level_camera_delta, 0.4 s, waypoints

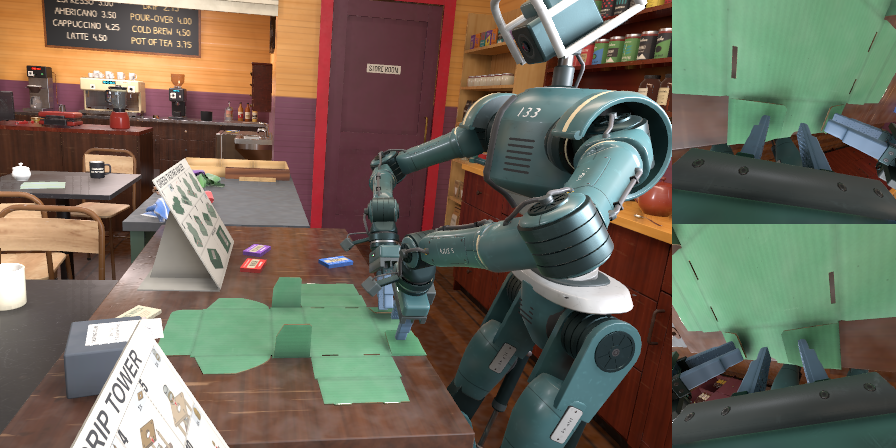R 133 424 1039, 5 89 -44, -12 45 89, 40. L 150 424 935, -6 88 46, -11 -47 88, 40. Base. Camera 462, 1 24 97, 100 -6 0

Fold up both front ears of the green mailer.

R496468532500500500500 L505469468500500500501 B500500500
